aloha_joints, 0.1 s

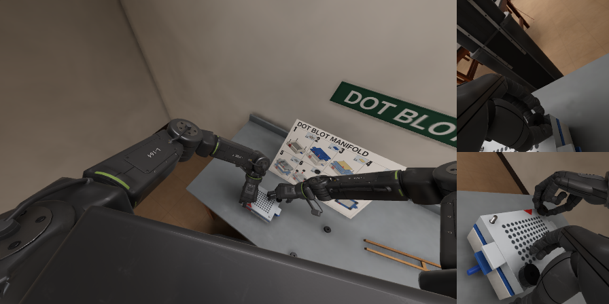R joints 82 41 -144 98 -3 12 53, 361 -158 72, 1 4 -100, -3 100 4, 66, tips 13 0 105, 20 79 105, 5 79 105, -9 33 56, -18 33 50. L joints 66 3 -116 70 -70 75 57, 330 -9 77, 0 0 -100, 99 -10 0, 13, tips 19 -26 104, 21 -51 105, 5 -52 105, -8 -36 47, -18 -35 43. Torso joints 871. Base. Camera 118 14 749, 54 12 -83, 22 -98 0
[1.152, 0.054, -2.021, 1.229, -1.227, 1.303, 0.989, 0.17, 0.019, -0.026, 0.104, 0.021, -0.051, 0.105, 0.005, -0.052, 0.105, -0.008, -0.036, 0.047, -0.018, -0.035, 0.043, 1.426, 0.716, -2.513, 1.715, -0.048, 0.201, 0.933, 0.82, 0.013, 0.000, 0.105, 0.020, 0.079, 0.105, 0.005, 0.079, 0.105, -0.009, 0.033, 0.056, -0.018, 0.033, 0.050, 0.871, 0.000, 0.000, 0.000]

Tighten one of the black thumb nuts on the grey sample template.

[1.148, 0.101, -2.001, 1.257, -1.208, 1.246, 1.080, 0.01, 0.020, -0.025, 0.104, 0.020, -0.052, 0.105, 0.005, -0.051, 0.105, -0.009, -0.035, 0.047, -0.018, -0.035, 0.043, 1.422, 0.668, -2.542, 1.687, -0.039, 0.175, 0.959, 0.87, 0.013, 0.001, 0.105, 0.020, 0.079, 0.106, 0.004, 0.086, 0.108, -0.009, 0.033, 0.056, -0.018, 0.033, 0.050, 0.870, 0.000, 0.000, 0.000]
